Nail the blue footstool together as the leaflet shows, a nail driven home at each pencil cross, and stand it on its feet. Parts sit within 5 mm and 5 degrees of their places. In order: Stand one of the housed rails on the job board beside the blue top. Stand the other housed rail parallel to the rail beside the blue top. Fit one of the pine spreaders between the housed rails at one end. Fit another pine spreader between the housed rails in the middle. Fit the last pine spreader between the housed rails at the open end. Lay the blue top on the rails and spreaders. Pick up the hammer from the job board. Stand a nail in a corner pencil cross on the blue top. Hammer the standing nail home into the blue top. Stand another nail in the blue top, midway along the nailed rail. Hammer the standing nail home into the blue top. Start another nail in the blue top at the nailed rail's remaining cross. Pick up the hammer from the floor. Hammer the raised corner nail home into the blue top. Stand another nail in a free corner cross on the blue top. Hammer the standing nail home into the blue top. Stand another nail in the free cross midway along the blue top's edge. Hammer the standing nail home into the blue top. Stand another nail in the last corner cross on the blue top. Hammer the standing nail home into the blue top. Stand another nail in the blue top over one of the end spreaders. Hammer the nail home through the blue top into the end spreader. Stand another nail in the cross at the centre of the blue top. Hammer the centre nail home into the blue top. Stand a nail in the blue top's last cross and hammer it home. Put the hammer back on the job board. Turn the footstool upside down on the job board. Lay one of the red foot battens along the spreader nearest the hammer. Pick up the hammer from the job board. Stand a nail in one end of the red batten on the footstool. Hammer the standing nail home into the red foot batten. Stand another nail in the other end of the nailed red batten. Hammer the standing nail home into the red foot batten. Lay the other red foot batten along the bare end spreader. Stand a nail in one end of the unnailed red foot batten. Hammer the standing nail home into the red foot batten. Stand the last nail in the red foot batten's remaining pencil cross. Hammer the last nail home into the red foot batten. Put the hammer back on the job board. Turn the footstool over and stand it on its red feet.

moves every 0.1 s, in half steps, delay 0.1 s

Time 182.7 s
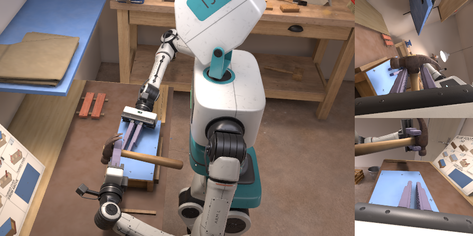C542 R469760489471533410405499530014e510720619 L464736474499499600504400499033e534756388

hold
hold
L500498500500500500500
hold
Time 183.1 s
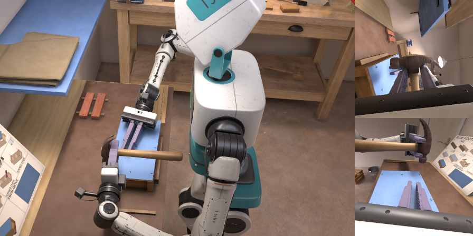C542 R469760489471533410405499530014e510720619 L463737474499500600500400500033e534756387

L500476500516500505500
L498436501547502515500
L497430499551502515500
L497462499528500508500
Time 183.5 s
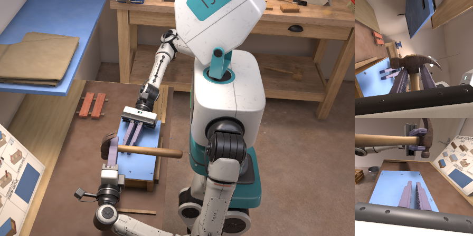C542 R469760489471533410405499530014e510720619 L463727474500475597508404475033e535763396

L495570510488500483500
L488720529451500446500
L493664519465500461500
L507408487520500523500
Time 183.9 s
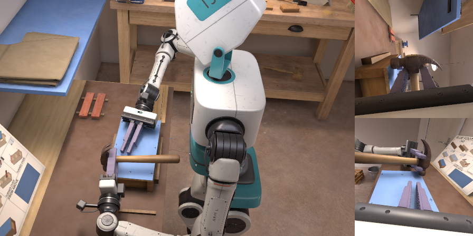C542 R469760489471533410405499531014e510720619 L462748477497488599490401488034e537762395

L510336478534500542500e484510516
L507366483531500530500e481506512
L502540506492500488500
L488716527453500446500
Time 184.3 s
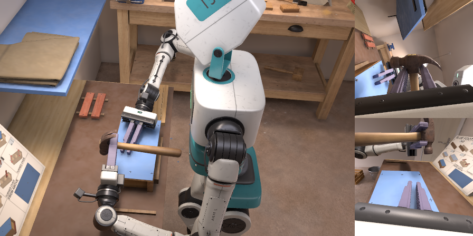C542 R469760489471532410405499530014e510720619 L463733475499478597503403478032e536763396

L491662518465500461500
L505404488521500525500
L509334476534500542500
L507364481529500531500
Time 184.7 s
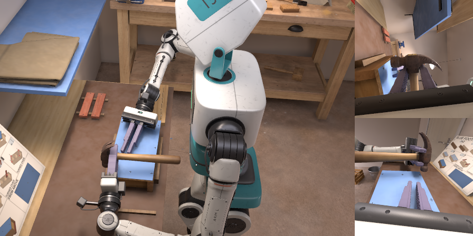C542 R469760489471532410405500530014e510720619 L462731475499476597505403476032e535764397

L502538506493500490500e507492487
L488714527453500446500
L493662517466500458500
L506406486520500523500
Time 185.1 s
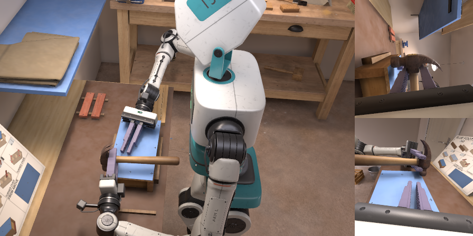C542 R469760489471533410405499531014e510720619 L462748477497488599489401488031e537762395

L509334474535500544500
L507364481529500531500
L502538506490500488500
L488714527453500446500
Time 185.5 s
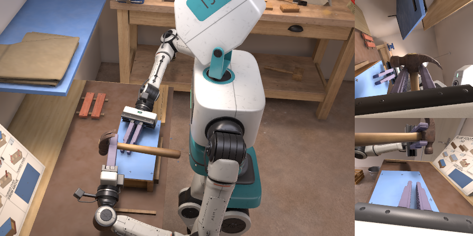C542 R469760489471533410405499530014e510720619 L462733475499478598503402478031e536763396

L493662517466500460500e512488479
L507404487522500524500e493502504
L509332476537500543500
L507364481529500533500
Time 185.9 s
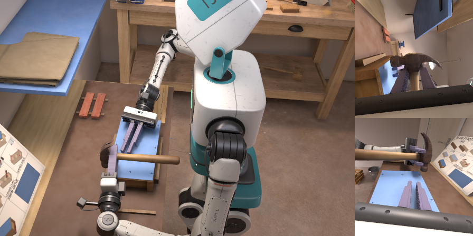C542 R469760489471532410405500530014e510720619 L462732475499476597504403476030e535763396

L502538506493500490500
L488714527454500447500
L491660518466500460500
L504402486522500522500
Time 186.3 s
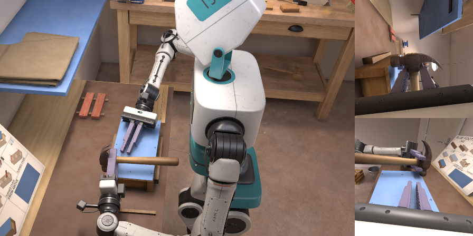C542 R469760489471533410405499531014e510720619 L462749477497489599489401489031e536762394

L509332476537500543500e487510519
L507366481529500533500e483504512
L502538506493500492500
L488714527456500447500
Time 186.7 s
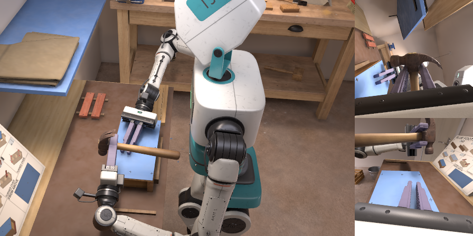C542 R469760489471533410405499530014e510720619 L463733475499478598503403478030e535763396

L493660517466500460500
L506402486520500523500
L513292475547502548500
L514362483527500533500
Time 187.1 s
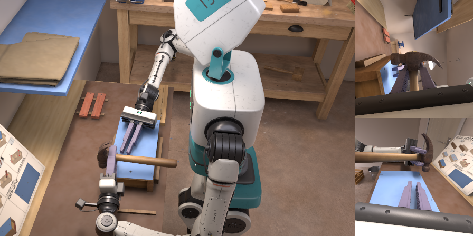C542 R469760489471533410405499530014e510720619 L462731475500476597505403476030e535763396

L500542506493500490500e510494491
L486716528454500447500e520484471
L493662517466500460500
L507406487522500522500
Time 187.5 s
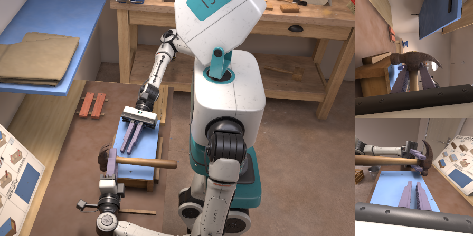C542 R469760489471533410405499530014e510720619 L461754477497492600486401492030e537762394

L513288475544500551500
L512366484525500534500
L497544505492500488500
L486718528455500445500e519486475
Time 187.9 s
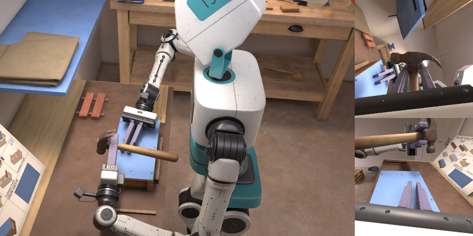C542 R469760489471533410405499530014e510720619 L462733475499478598503402478030e535763396

L493664519466500460500
L507406487521500525500
L513288475542500552500
L511366482527500531500
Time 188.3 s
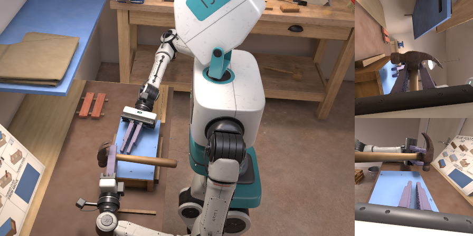C542 R469760489471533410405499530014e510720619 L463731475500477597505403477030e535762396

L497546505494500487500
L486718528456500447500
L493662519465500461500
L505404488520500523500e494502502
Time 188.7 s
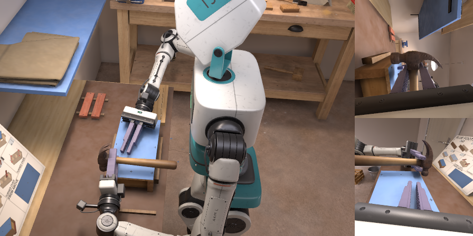C542 R469760489471533410405499530014e510720619 L461754477497492600485401491030e537762395

L513310475525500547500e482490489
L514426485481500519500
L505532496460498492500
L499532498477498493500
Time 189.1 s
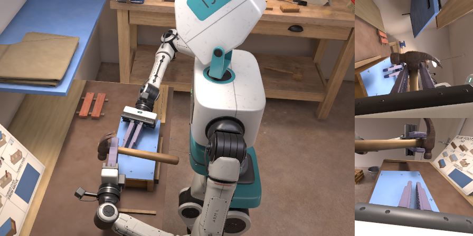C542 R469760489471533410405499530014e510720619 L463736474498497600500400497030e535756387

hold
L500498500500500500500
hold
R500496500
R501482502
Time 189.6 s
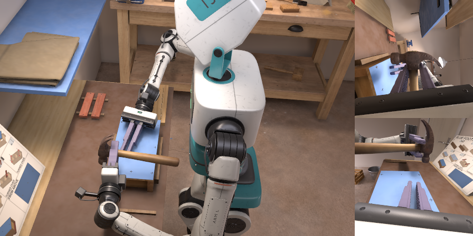C542 R469760489471533410405499530014e510720619 L463737474498500600500400500030e535755386

R500476500
hold
R502496499
hold
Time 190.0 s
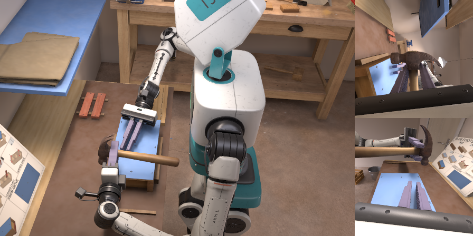C542 R469757489471533410405499530014e509717620 L463737474498500600500400500030e535755386

hold
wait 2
R501494497497500499500
R502486493494500500500
R503478489490498501500
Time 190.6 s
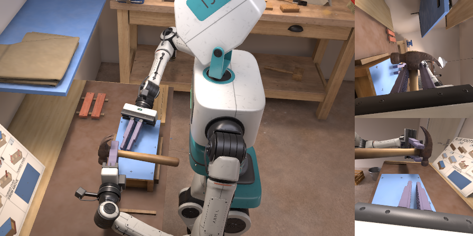C542 R469756488471531409405500530014e510718620 L463737474498500600500400500030e535755386

R504468486486498502500
R505458484482498504500
R509450482478496505500
R509440482477496505500
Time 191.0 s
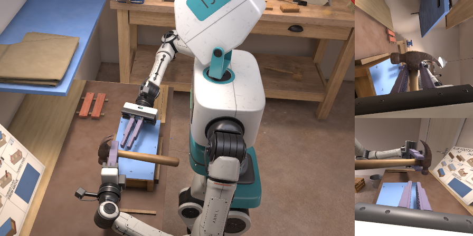C542 R470747485473519406404502528014e511722619 L463737474498500600500400500030e535755386

R510434486473496507500
R512430490471496507500
R512426498469496508500e528542495
R516424503469494508500e532544496
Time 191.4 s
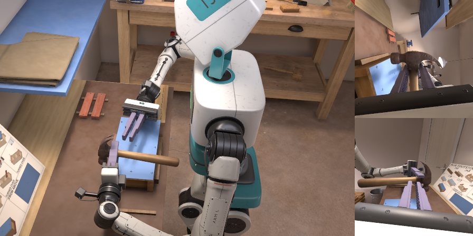C542 R473732483475497403403503525014e515729618 L463737474498500600500400500030e535755386

R518428511470494510500e536544495
R519430519470496512500e542546495
R522436529472496511500e547544496
R524446534476494512500e551542494
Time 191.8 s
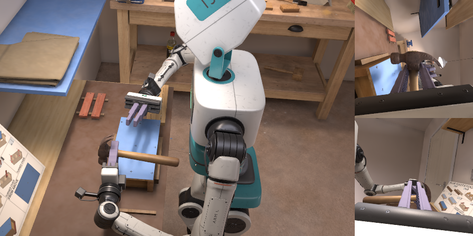C542 R477717487480475405402500520014e524738618 L463737474498500600500400500030e535756386

R523458539481494512500e556540493
R523470541485496513500e561536493
R526484542490498514500e563532493
R528498542495498512500e565528494
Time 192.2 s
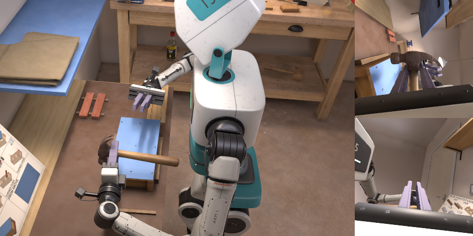C542 R482710496486464408402493517014e537745617 L463737474498500600500400500030e535755386

R528512542501498510500e567522493
R528524542507498508500e569516493
R527538540514498506500e567510493
R525550538520498502500e566504496
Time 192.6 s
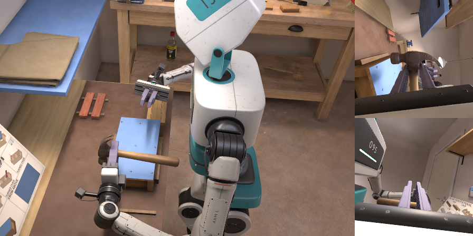C542 R488716505490469406402486515014e552748616 L463737474498500600500400500030e535756386

R524558536523498499500e563498495
R524566536525500498500e563494495
R525572538528500495500e560490498
R523574539531500492500e554486500
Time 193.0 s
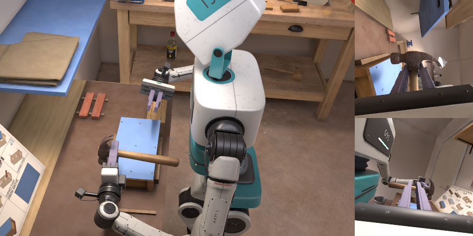C542 R493730513489488401402485513014e566747616 L463737474498500600500400500030e535756386

R523572541530500490500e550482499
R524570543530502488500e546480498
R522568543529502487500e542480499
R522562541527502487500e534480500
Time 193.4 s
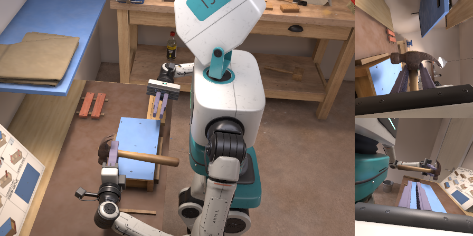C542 R498746523488511401401491511014e577742615 L463737474498500600500400500030e535756386

R520556538525502488500e530480501
R522546535522502489500e525482498
R518538530518500490500e520484502
R514530525517500493500e511486503
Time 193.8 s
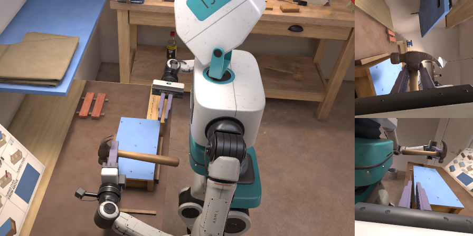C542 R503756531488528405401498512014e583739615 L463737474498500600500400500030e535756386

R510522518511500494500e509490501
R506512511505500496500e505494503
Re503498501
R501500502502500499500
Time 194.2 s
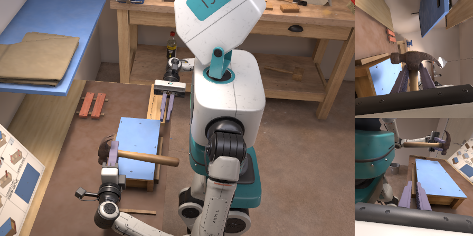C542 R504760533489534407401500512014e585737615 L463737474498500600500400500030e535755386

hold
hold
R501510497500500500495
R501520497500500500486
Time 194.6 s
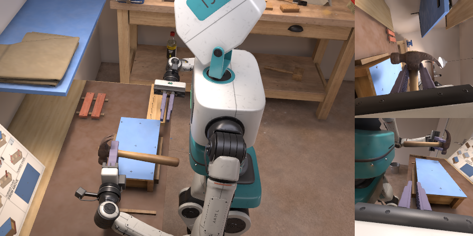C542 R504761533489534407401500512014e585737615 L463737474498500600500400500030e535755386

R500524500
R500530500
R499522498
hold
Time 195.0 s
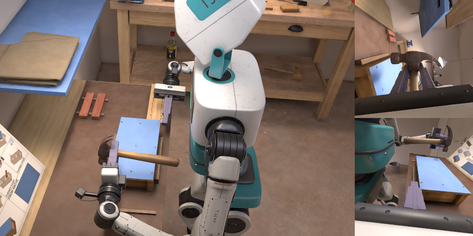C542 R504765533489534407401500512000e585739614 L463737474498500600500400500030e535755387

hold
hold
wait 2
R500500500
R496500499
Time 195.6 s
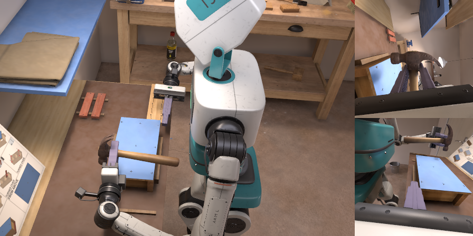C542 R504765533489534407401500512000e585738614 L463737474498500600500400500030e535755386

R492500501
R490500501
R492498501
R492498501
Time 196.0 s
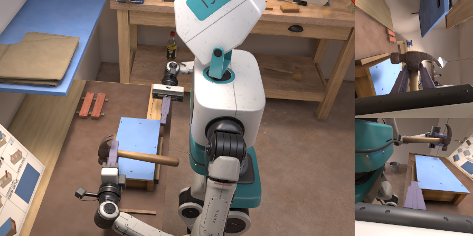C542 R502765533489534407401500512000e583739615 L463737474498500600500400500030e535755386

R492500501
hold
hold
hold
R507492508
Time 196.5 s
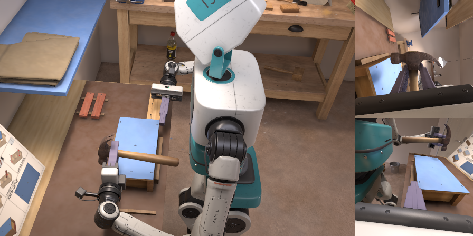C542 R501765533489534407401500512000e582739615 L463737474498500600500400500030e535755386

R514480517
R515462529
R510450537
R507454536
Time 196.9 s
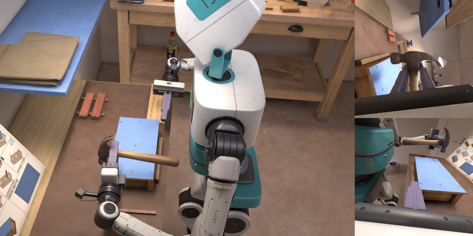C542 R504759538488535407401500512000e586736615 L463737474498500600500400500030e535755387

R507464527
R505478515
hold
hold
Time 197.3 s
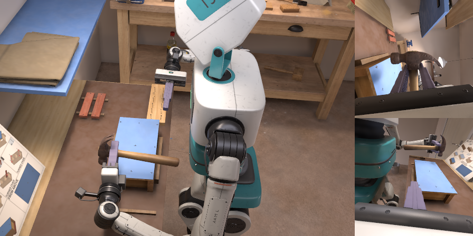C542 R505752543489535407401500512000e587735615 L463737474498500600500400500030e535755387

hold
hold
R496500499498500501500
R491498499
R488496495496498501500
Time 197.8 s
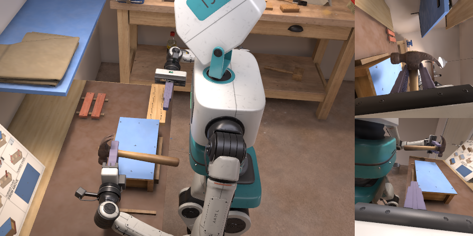C542 R504752543489534407401500512000e586735616 L463737474498500600500400500030e535755386

R483496493494498502500e478516503
R478496490492498502500e473522500
R474494490492498502500e465522503
R469494489492496501500e459522504
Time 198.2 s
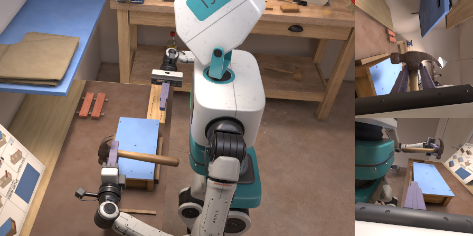C542 R500752541490529405401499510000e580739617 L463737474498500600500400500030e535756386

R464494486490496501500e451522505
R462492485490494503500e447518506
R460492486492494502500e443516506
R457492484494494502500
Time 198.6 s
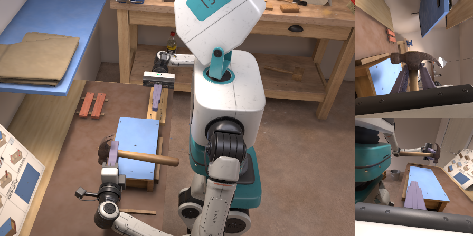C542 R492750538494523403400499506000e568743618 L463737474498500600500400500030e535755386

R457494482496494499500
R455494485497494499500e437504507
R455496485500494500500e436496510
R454496487501494502500e435490508
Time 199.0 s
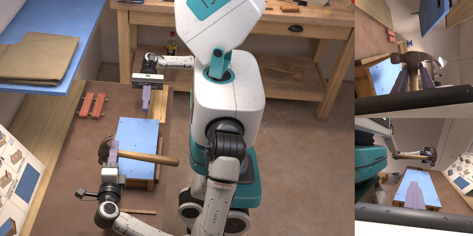C542 R482749535499520402400499500000e553744619 L463737474498500600500400500030e535756386

R453496490503496501500e439486507 L500496500
R454496494504498499500e442482508
R455498496506498498500e444478509
R456498499508498499500e448474508
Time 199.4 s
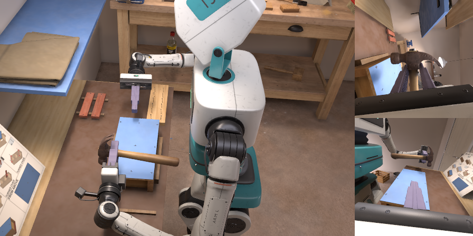C542 R472748532503522402400500496000e539741621 L463737474498500600500400500030e535756386

R457498503509500501500e454472508
R459498504509502501500e463472508
R463498508508502499500e466472506
R466498511508502499500e470472505
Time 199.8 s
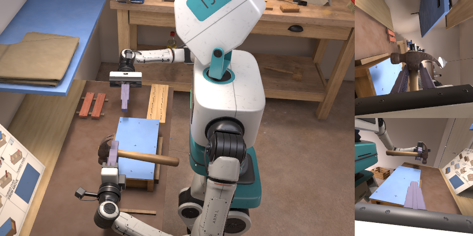C542 R463748533504528404400500496000e530735622 L463737474498500600500400500030e535755386

R470500510506502500500e477474505
R473498508506504500500e483478505
R478498509506504500500e487482504
R484498509504502501500e490486503
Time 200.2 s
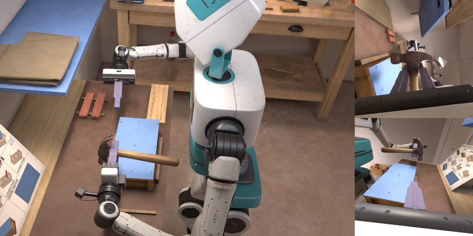C542 R456747535503532405400500498000e525730623 L463737474498500600500400500030e535755386

R489498506e494492502
hold
R500500500
hold
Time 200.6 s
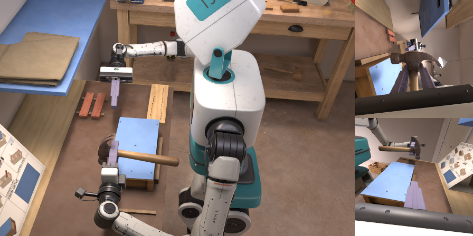C542 R454747536502534406400500498000e524729623 L463737474498500600500400500030e535755386

hold
R500522500
R500546500503500501500
R500560500
R500562500
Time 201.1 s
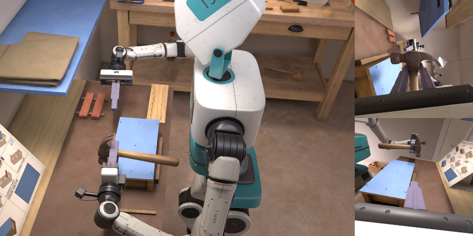C542 R454754536502535406400500498000e525732622 L463737474498500600500400500030e535755386

R502556499
R502546499
R500526500
hold
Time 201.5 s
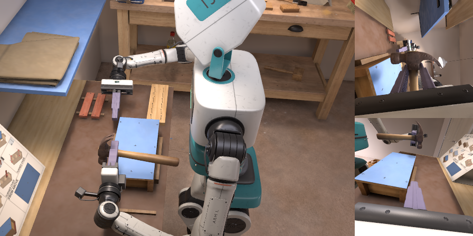C542 R454765536502534406400500498000e525736620 L463737474498500600500400500030e535755386

R501500502
hold
hold
R504500501
R508500499
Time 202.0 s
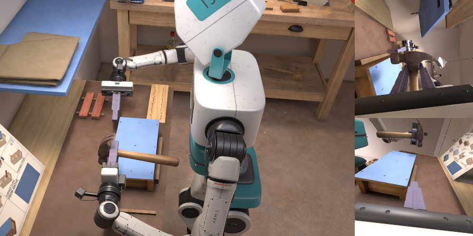C542 R455765536502535406400500498000e525735620 L463737474498500600500400500030e535755386

R508500499
R510498499
R510500499
R509500501
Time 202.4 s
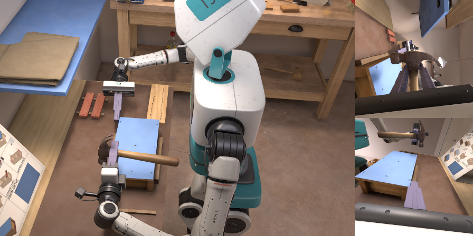C542 R456765536502535406400500498000e527735621 L463737474498500600500400500030e535755386

R506500500
hold
R502500499500500500500
hold
R503498501
R496490508
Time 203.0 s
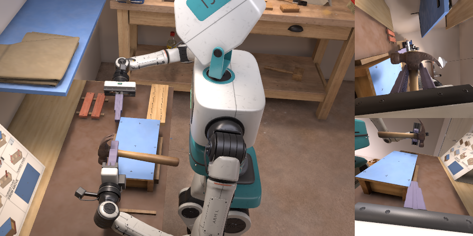C542 R457765536501535406400500499000e528735621 L463737474498500600500400500030e535755386

R491478518
R489462531
R494452540
R498452539
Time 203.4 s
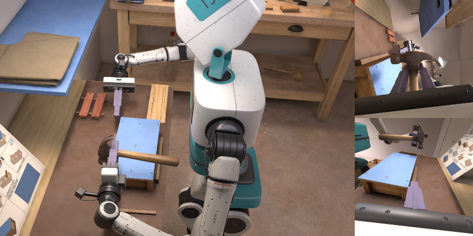C542 R455759541501535406400500498000e527731623 L463737474498500600500400500030e535755386

R499462530
R499480515
hold
hold
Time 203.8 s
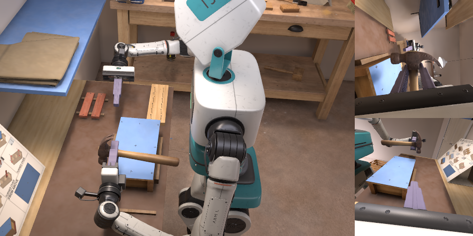C542 R455753546501535406400500498000e528729625 L463737474498500600500400500030e535755386

hold
R517504520500506500500
R534510542500512500500
R551512561498516501500
